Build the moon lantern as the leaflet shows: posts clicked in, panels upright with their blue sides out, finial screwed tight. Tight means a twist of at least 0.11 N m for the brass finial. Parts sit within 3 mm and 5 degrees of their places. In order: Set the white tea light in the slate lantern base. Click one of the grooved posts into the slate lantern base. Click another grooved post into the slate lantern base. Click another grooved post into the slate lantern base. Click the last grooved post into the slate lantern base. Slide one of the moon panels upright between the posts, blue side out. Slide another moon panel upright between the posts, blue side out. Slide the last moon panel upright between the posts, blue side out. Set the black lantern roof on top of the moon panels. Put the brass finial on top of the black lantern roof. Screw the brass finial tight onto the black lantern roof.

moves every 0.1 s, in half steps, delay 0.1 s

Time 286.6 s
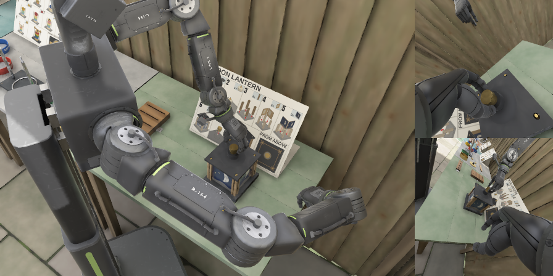C549 R572737392500600501456499590018t512517605i513561605m505536562r492533555l482533550e522672341 L526752462500600500415500552036t513485605i520437605m506436606r492467556l482467550e482649514

L498498499498428499500e490554524
L498500499501396498500t500495500i500504500m500505500e483592532
L495500503500378500500m500506500e479626525
L494500506502386501500t500495500i500504500m500506500
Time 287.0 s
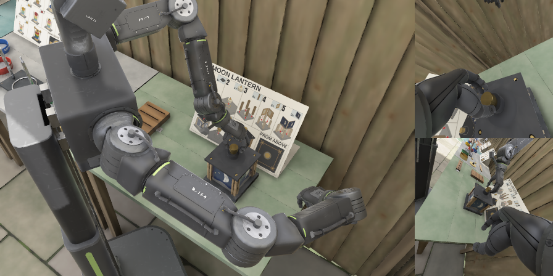C549 R572737392500600501456499590018t512517605i513561605m505536562r492533555l482533550e522672341 L526752462500600499400500503030t512483605i520440605m506440606r492467556l482467550e479662519

L494502506502426501500t500501500i500504501m500506500
L496500501502482501500i500504501m500506500
L498500499500546500500t500498500i500501500m500502499
L497500501500594500500t501492499i500502499m500503498r500500499l500500499
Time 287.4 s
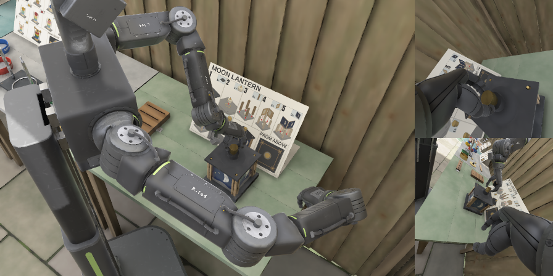C549 R573737392500600501456499590018t512517605i513561605m505536562r492533555l482533550e522672341 L526753462499600500402499481027t512483605i520443606m506444606r492467556l482467550e478669519

L495498503500620500500r500500497l500500498
L493498502498628499500t500492499i500503499m500504499
L496498501498630499500i499504499l500500498
L496498499498624499500r500500498l501500498
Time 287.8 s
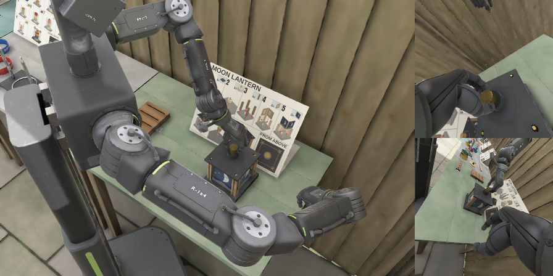C549 R572737392500600501456499590018t512517605i513561605m505536562r492533555l482533550e522672341 L526753462499600500414499551024t513480605i520442605m505443606r492467553l482467548e477659523

L498494499497608497500r500500498
L497494501498592499500e533458441
L497496503500584500500t497493498r500499498l500499499e522494461
L494498504501594503500e515524475
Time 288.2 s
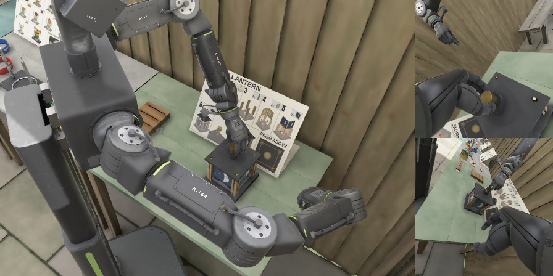C549 R572737392500600501456499590018t512517605i513561605m505536562r492533555l482533550e522672341 L526752462501600499457501590024t516481605i519444605m505444606r492466551l483467546e482651514

L494500504502610501500t494492498i500501500e513550481
Re501502504 L496500505502622501500e512574477
L498500506504628501500e514594465
L500500506504628501500e514598448
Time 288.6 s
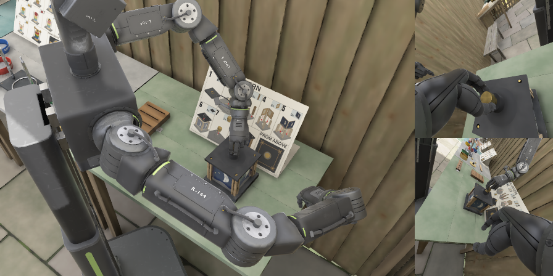C549 R572737392500600501456499590018t512517605i513561605m505536562r492533555l482533550e522672341 L526752462500600499525501597024t515481605i519444605m505444606r492466550l482466545e484661510

L500500506504624501500t496494499e517584425
L496500505502590501500t500498500i500501500m500502500
L494500504502550501500t502501500i500501500m501500500e507536460
Lt502502500i500500499m500498500
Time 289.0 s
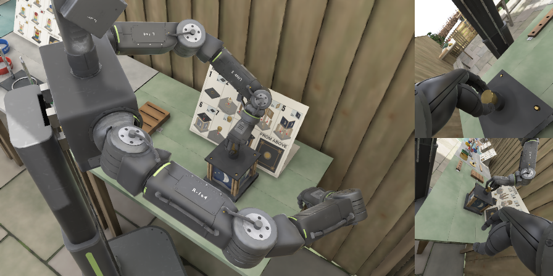C549 R573737391500600501456499590018t512517605i513561605m505536562r492533555l482533550e522672341 L526752462499600500574500568026t514481605i520442606m505443606r492466550l482466545e486671501

Lt501502500i500499500m500498500
Lt501503500i500498500m500498500
Lt500504500i500496500m500495499r500500501
Lt499502500i500496500m500494499r500500502l500500501
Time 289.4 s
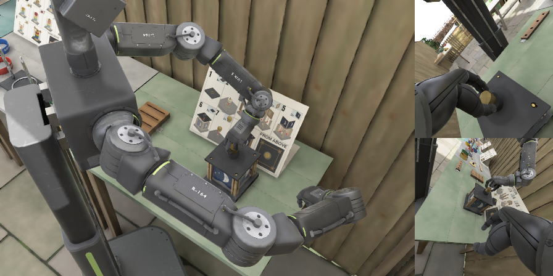C549 R572737392500600501456499590018t512517605i513561605m505536562r492533555l482533550e522672341 L526752463500600500575500566032t515484605i520440605m505440606r492466550l482466545e486672501

Lt498501500m500496499r499500503l500500502
Lm500499500r499500503l500500503
L496498501500498500500t499499500
L497500501500472500500m500501500r500500502
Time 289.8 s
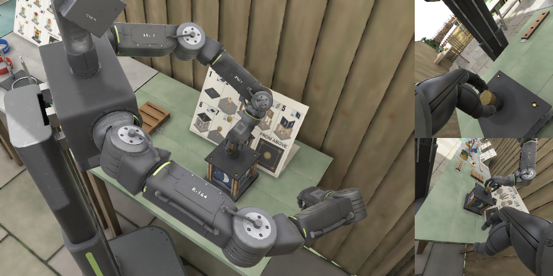C549 R572737392500600501456499590018t512517605i513561605m505536562r492533555l482533550e522672341 L526752462499600501574500567036t513485605i520437605m505436605r491466554l482466548e486672501

L497500501500442500500l500500501
L495500503500418500500e468494576
L495498503499408497500t499497500i500503500m500502500r500500501l500501501
L495496503499404497500t499494500i500505500m500505500
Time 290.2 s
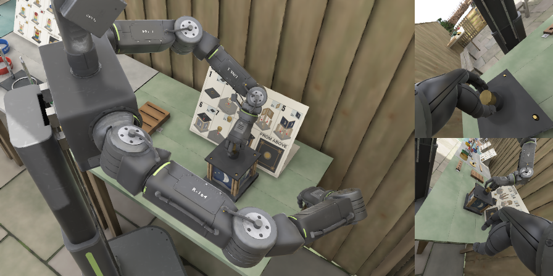C549 R572737392500600501456499590018t512517605i513561605m505536562r492533555l482533550e522672341 L526753462499600501543499590034t513484605i520438605m505437605r492466555l482466549e482671511

L497494501498406499500t500494500i500505500m500505500
L496496499498432499500t500494500i500506500m500505500
L498496499498466499500t500497500i500501500m500501500
L498498499498512499500t501490497i499505498m500504498r500500499
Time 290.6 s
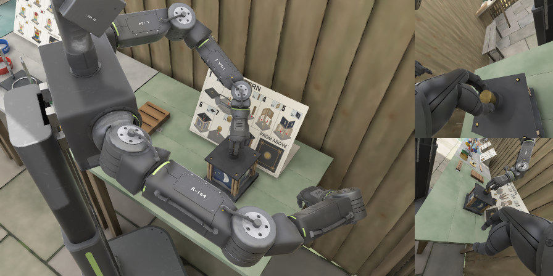C549 R572737392500600501456499590018t512517605i513561605m505536562r492533555l482533550e522672341 L526753463499600501502499600026t511480605i520442606m505440606r492466555l482467550e478667520

L497498501498546499500t503479493i499508497m499509496r500500497l501500498
L497498501498566499500t504472489i498513496m499513495
L497498501500570500500t503474490i498514496
L496498501500568500500i498515496r500500498l501500498
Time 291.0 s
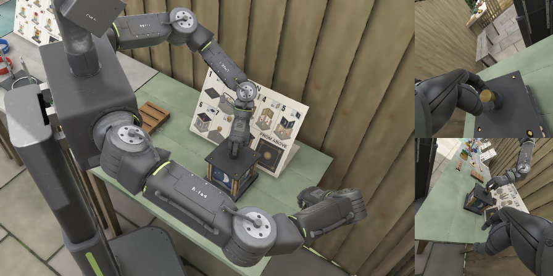C549 R573737392500600501456499590018t512517605i513561605m505536562r492533555l482533550e522672341 L526753463500600500533500595022t516476604i519442605m504442605r492466553l482467548e481671514

L496496501500566500500t498476491r500500498
L495498503500562500500r500500498l500500498
L495498503500558500500
L495498503502540501500t495476490r500500498l500500498
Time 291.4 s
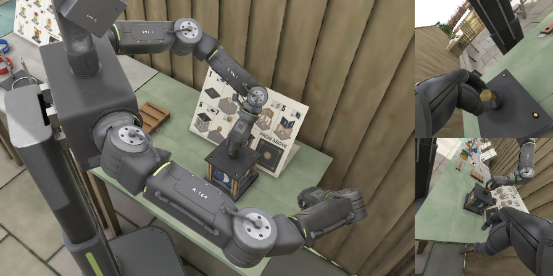C549 R573737392500600501456499590018t512517605i513561605m505536562r492533555l482533550e522672341 L526753462500600500565501576021t517477604i519442605m504443605r492466551l482467546e484673506

L495498503502522501500
Lt493476490r500499498l500499498
hold
Lt491476490m502510496
